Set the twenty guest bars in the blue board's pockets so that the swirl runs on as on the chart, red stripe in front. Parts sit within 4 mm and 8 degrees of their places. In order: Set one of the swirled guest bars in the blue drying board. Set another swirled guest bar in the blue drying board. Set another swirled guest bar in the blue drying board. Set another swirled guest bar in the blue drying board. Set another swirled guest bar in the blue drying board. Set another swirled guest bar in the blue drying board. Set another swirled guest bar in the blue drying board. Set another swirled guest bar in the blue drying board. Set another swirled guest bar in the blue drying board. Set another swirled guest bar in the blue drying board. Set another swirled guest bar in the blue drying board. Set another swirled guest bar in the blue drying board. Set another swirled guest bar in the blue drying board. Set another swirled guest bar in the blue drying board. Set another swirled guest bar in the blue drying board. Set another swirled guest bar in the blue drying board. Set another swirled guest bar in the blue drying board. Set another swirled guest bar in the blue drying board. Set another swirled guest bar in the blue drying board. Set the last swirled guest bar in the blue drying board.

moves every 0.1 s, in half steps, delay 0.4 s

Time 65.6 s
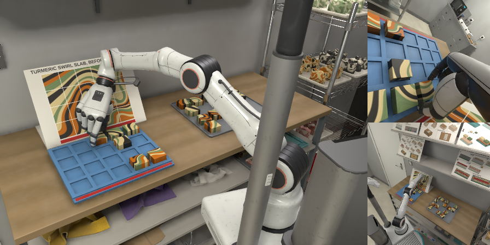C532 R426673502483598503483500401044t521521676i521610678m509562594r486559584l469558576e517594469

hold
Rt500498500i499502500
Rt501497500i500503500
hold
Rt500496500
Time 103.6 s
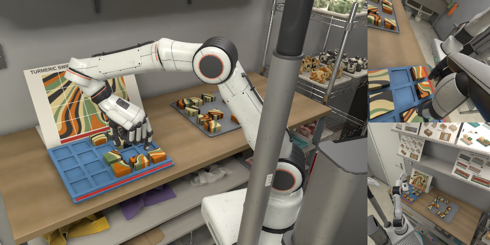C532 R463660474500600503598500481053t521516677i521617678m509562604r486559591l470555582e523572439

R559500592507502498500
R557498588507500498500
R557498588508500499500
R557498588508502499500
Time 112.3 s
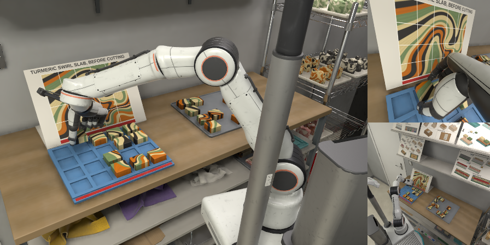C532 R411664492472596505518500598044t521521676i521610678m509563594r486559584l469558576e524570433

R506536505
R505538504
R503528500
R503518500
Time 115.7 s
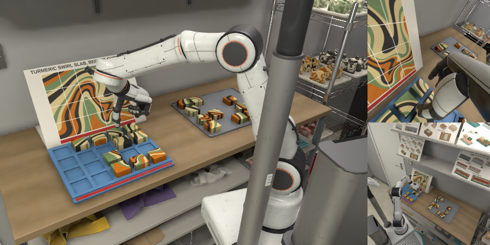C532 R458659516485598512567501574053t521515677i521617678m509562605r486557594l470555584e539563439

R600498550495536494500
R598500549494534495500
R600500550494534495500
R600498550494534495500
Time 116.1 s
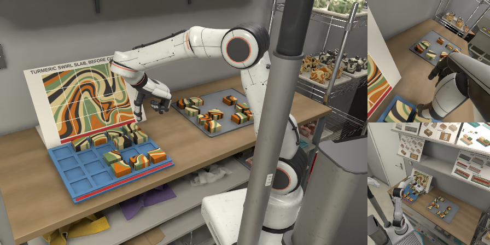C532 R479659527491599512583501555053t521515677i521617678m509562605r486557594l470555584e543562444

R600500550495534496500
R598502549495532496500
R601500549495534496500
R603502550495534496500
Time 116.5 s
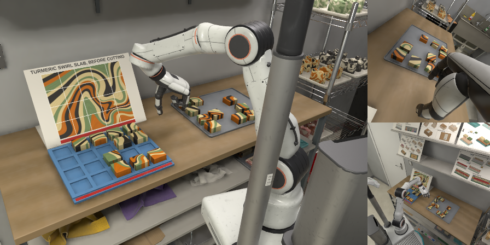C532 R501659538496600509595501532053t521515677i521617678m509562605r486557594l470555584e546563450

R601506549494534498500
R595512547494532498500
R586518542494528498500
R564526531497522498500
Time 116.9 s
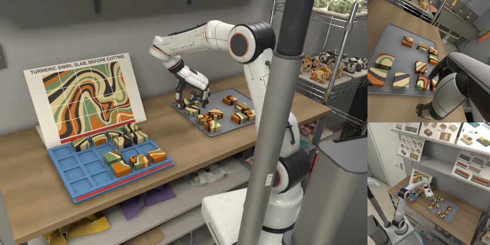C532 R519659547499600506599501510053t521515677i521617678m509562605r486557594l470555584e548565456

R540530517498512499500
R520522507500506500500
R507508500
R501500498
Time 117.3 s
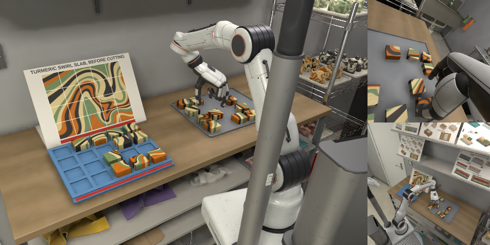C532 R542663558500600500599500484053t521515677i521617678m509562605r486557594l470555584e552571470

hold
hold
R497518498
R494534495t500503500i500498500
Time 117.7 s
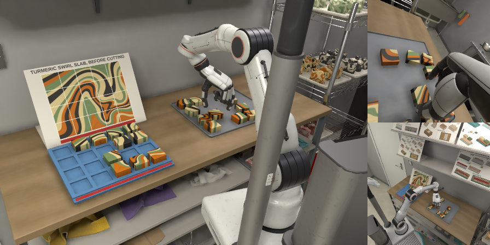C532 R545667560499600499598500480053t521515677i521617678m509562605r486557594l470555584e552572472

R495536494t500505500i500495500
R500526497t500505500
R501516498t500504500i500495500
R501508498500498500500t500504500i500495500
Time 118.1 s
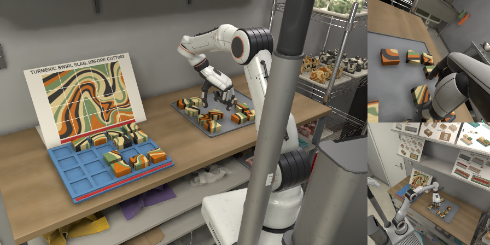C532 R545668560500600499598500480053t521515677i521617678m509562605r486557594l470555584e552572472

Rt500504500i500499500
Rt500501500i500498500
Rt500504499i501494499m500500497r500501497l500501498
Rm500500495r500500496l501500496
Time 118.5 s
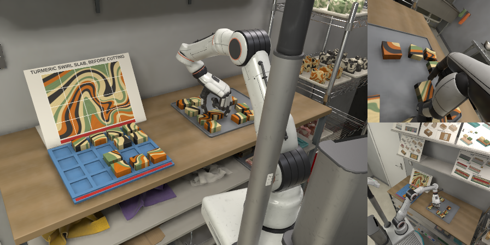C532 R544675559500600499598500480045t521521677i521612678m509562605r486557594l470555584e551574473

R501496498t500505500i501494500r500500496l501501496
R503478500m500500495r500500496l501501496
R500458497m500500496r500500496l500501497
R484442488502494501500i500495499m500500496r500501496l500501497
R464436475500486500500
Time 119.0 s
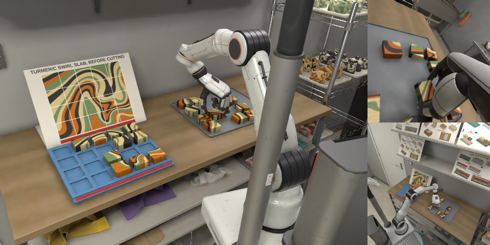C532 R544675559500600499598500481044t521521676i521610678m509562601r486557590l470556581e551574473

R441448458500478500500m500501498r499502498l500501498
R421470445500472500500
R412486441501468498500
R412492441500466500500
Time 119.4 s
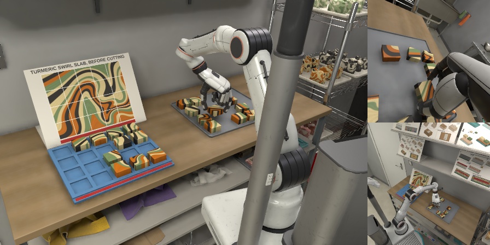C532 R542668559500600500598500482043t521521677i522610678m509562596r486557586l470557578e551571470

R413496439499466502500
R413496440499468502500
R413498440499468502500
R413498440499468502500
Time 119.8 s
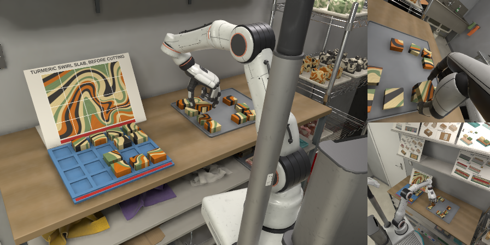C532 R524660546501600501600499506044t521521677i521610678m509563594r486559584l469558576e548565457

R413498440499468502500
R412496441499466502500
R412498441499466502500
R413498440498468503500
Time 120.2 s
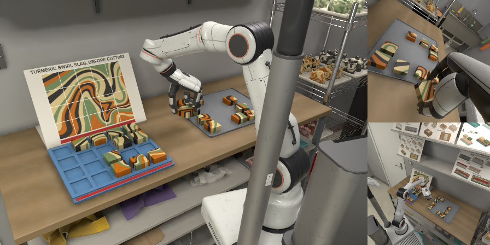C532 R504660533501600500595499530044t521521677i521610678m509563594r486559584l469558576e544563449

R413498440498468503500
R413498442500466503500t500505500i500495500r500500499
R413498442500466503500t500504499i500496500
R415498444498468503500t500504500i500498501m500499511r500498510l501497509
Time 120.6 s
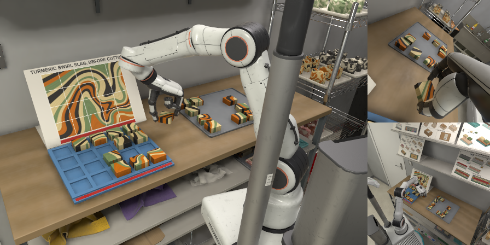C532 R484660520502600500585499553044t521521677i521610678m509563594r486559584l469558576e540563443

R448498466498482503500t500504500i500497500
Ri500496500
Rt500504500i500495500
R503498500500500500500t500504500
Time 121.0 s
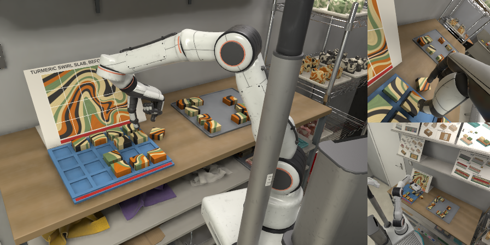C532 R465660507501600501569499573032t522529676i522603678m509563595r486559584l469558576e535565439

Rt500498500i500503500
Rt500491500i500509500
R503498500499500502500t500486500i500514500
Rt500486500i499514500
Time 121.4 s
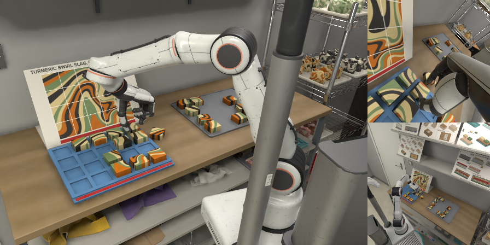C532 R460660504501600500565500576027t521532676i522599678m509562605r486557594l470555585e534565438

R503498500499500502500
Rt500495500
hold
R503498500
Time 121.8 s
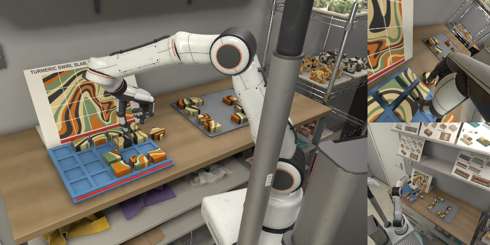C532 R460660504501600500565500576042t521523676i522610678m509562605r486557594l470555585e534565438

R506498502500494500500
R511498506500484500500
R518498509500472500500
R523498512502462501500
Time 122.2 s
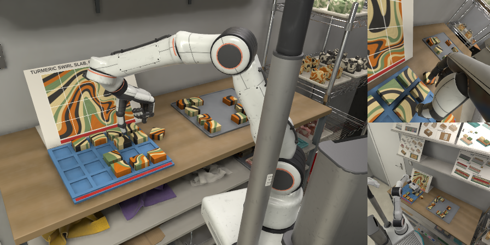C532 R460660504501600499565500576052t521516676i521617678m509562605r486557594l470555585e534565438

R529498514500454503500
R532498517499448502500
R534496518500446503500
R533496520502444501500
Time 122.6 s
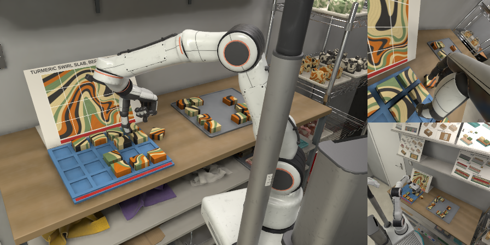C532 R463660506501600500548500588052t521516676i521617678m509562605r486557594l470555585e541561436

R534498518502446501500
R534500518500446503500
R533504520500446503500
R533506520500446503500
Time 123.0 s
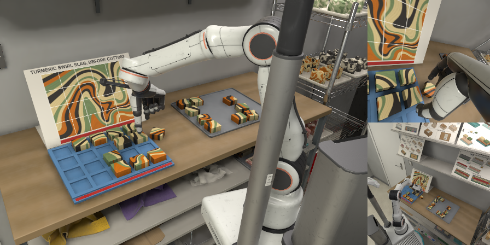C532 R470660511501600499509501600052t521516676i521617678m509562605r486557594l470555585e555556432

R531514518500450503500
R530520517500456503500
R522524514502470504500
R516526509502482504500
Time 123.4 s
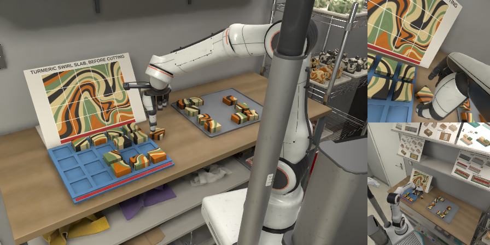C532 R476661515502600499468501595052t521516676i521617678m509562605r486557594l470555585e566554428

R508520503
R504508501500498500500
R503500500
hold
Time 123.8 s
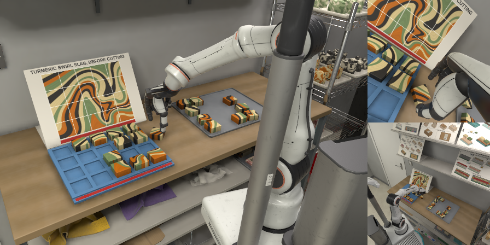C532 R480667518500600500445500584052t521516676i521617678m509562605r486557594l470555585e568554429

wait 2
R503518502500498500500
R504534505t500505500i500497500
R502538504t500507500i500495500
R502526501i500495500
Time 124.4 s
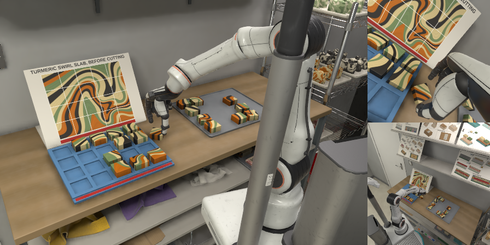C532 R481668518500600500444500583052t521516676i521617678m509562605r486557594l470555585e567554429

R503516500t500504500i500495500
Rt501500500i500498500
R501500498t501504500i501495500m500500497r500500497l500501498
Rt500504500m500499495r500500496l501501496
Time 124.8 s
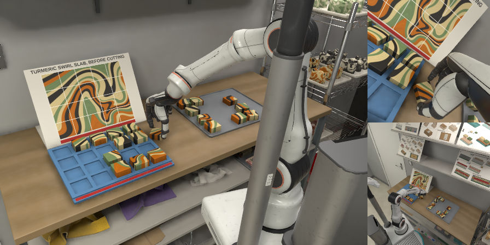C532 R481675519501600500444501583045t521521677i521613678m509562605r486557594l470555585e565554432

Rt500506500i501495500r500500496
R503500500i500495499m500500495r500500496l501501496
R503498500m500500496r500500496l501501497
R503482500m500500496r500501496l500501497
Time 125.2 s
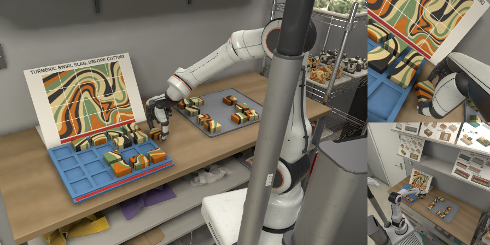C532 R481676519501600500444500583044t522521677i521611678m509562603r486557592l469556583e564554433

R500462497500498500500i501494500m500501497l500501497
R487442490502494501500
R470434480500488500500t500506499r500502498
R448444463500480500500
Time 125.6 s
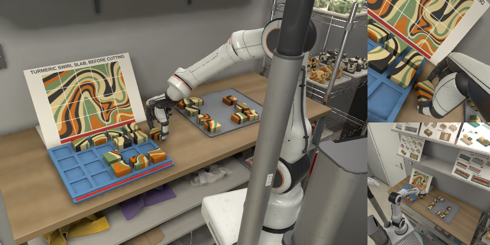C532 R481675519501600500444501583043t522522677i521611678m509561597r486557586l470557578e564554432

R427466450499472502500
R418482443497470500500
R416490442497468500500
R414496441499468502500
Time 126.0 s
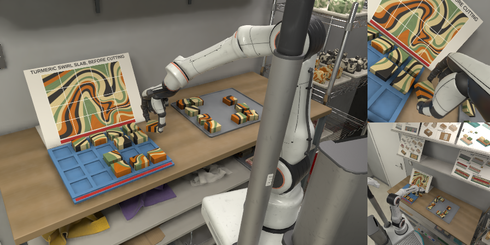C532 R474663514500600501436500577043t521522677i522611678m509562595r486559584l469558576e568554428

R416496442500468503500
R414498441498468503500
R416500442498468503500
R416502442498468503500
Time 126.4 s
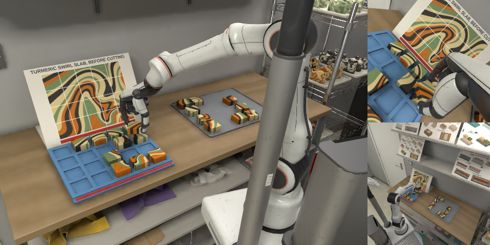C532 R456660502501600501420501560043t521522677i522611678m509562595r486560584l469558576e562554431

R416502442498470503500
R422504447498472503500
R432508454498474503500
R452512467499482504500
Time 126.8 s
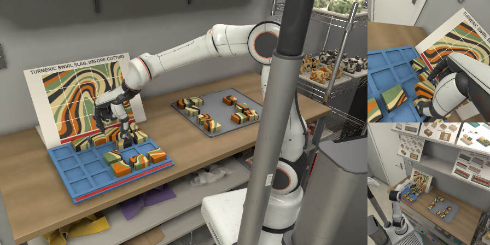C532 R437661489502600501408501539043t521522677i522611678m509562595r486560584l469558576e553557434

R471516478499490504500
R489510492498496503500
hold
hold
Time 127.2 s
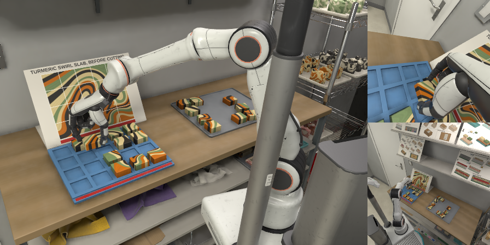C532 R422663479502600501402501521043t521522677i522611678m509562595r486560584l469558576e543560436

hold
hold
hold
R502498501
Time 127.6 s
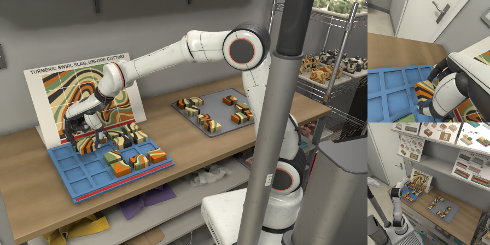C532 R420664478500600500402501519043t521522677i522611678m509562595r486560584l469558576e541561437

hold
hold
hold
R503516500500498500500
R503534500
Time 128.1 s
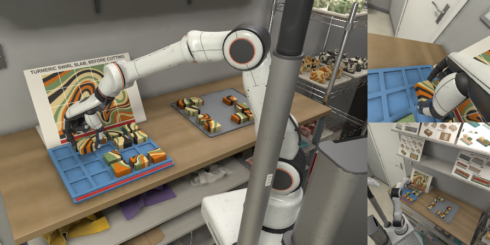C532 R420664478500600500402500519043t521522677i522611678m509562595r486560584l469558576e541561437

R502540501500498500500
R502528501
R503516500
R504510498
hold
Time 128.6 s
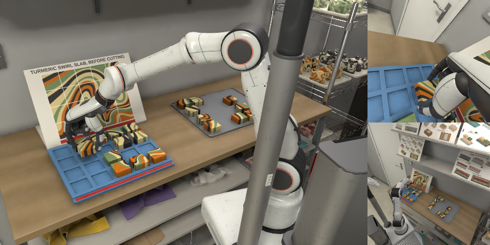C532 R420669478501600500402501518043t521522677i522611678m509562595r486560584l469558576e539562438

hold
R503500500t501504500i500496500m500500499
Rt500501500i500499500m500500499
Rt500499500i500501500m500500501
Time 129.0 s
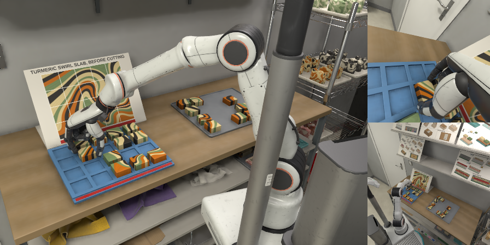C532 R420673478500600500402500518043t521522677i522611678m509562595r486560584l469558576e538563439

Rt500499500i500501500m500500501
Rt500498500i500502500
Rt500498500i500503500
Rt500498500i500503500
Ri500503500
R503496500i500503500
R503480500
R504460501500502500500t500497500i500503500m500500501r500499502l500500501
R524444515502510501500i500502500m500499506r500499503l500499502
R548440529500522500500i500501500m500499508r499501505l500499502
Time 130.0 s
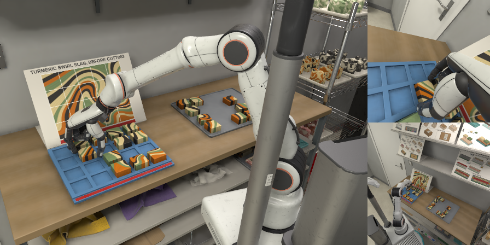C532 R420673478500600500402500518048t521519677i522614678m509562595r486560584l469558576e538563439

R572454544500534500500m500500507r499501505l500499502
R589474554501540498500r500500503l500500502
R598488559501544498500m500500502r500500503l501500502
R600492560500546497500r500499502l501500502
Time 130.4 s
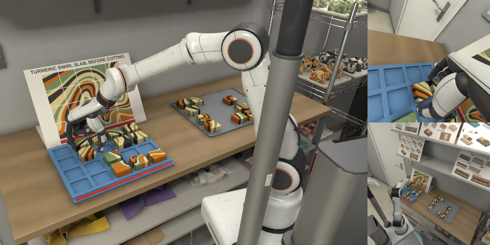C532 R422666479500600500402500521052t521516677i521617678m509562597r486559585l469557577e542561437

R600496560500546497500m500500501r500499502l501500502
R599500562502546497500l500500502
R599500562502546497500r500499501l500500503
R599500562501546496500r500499501
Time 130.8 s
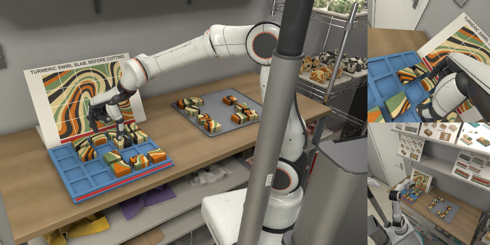C532 R443659492499600499415499552053t521516677i521617678m509562605r486559591l469556580e559555431

R602500561501546496500r500499501l501499502
R600500560501546496500
R597498561502546497500
R599498562504546495500
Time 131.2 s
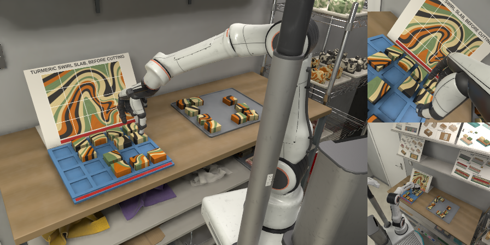C532 R461659504498600499434499575053t521516677i521617678m509562605r486558593l469556583e566554428

R600500560502546494500
R602500561501546496500
R600500563501546496500
R600502563501546496500
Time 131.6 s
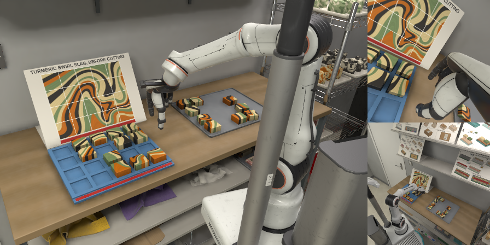C532 R485659519498600499469500595053t521516677i521617678m509562605r486557594l470555585e571553425

R597506561502546497500
R597510561502546497500
R588516553501542496500
R574526545501536496500
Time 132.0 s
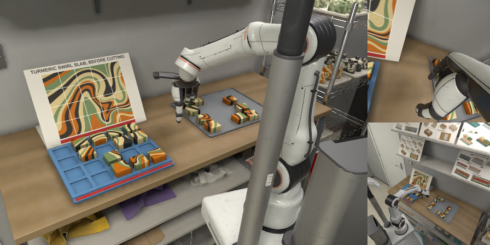C532 R507659533499600499503501600053t521516677i521617678m509562605r486557594l470555585e571553427

R550530530502524497500
R526530515502512497500
R512520504
hold
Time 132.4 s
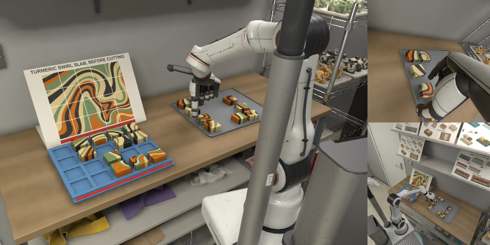C532 R526662545499600499535502594053t521516677i521617678m509562605r486557594l470555585e568554433

hold
hold
hold
hold
